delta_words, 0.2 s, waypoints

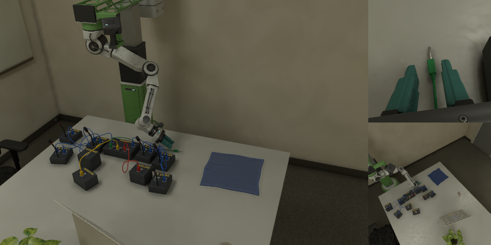R -121 1260 1841, 77 62 -16, -21 0 -98, 34. Base. Camera 1314, -2 51 86, 100 3 0

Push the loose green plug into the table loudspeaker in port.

R right 18 down 24 near 5 tipaway 0
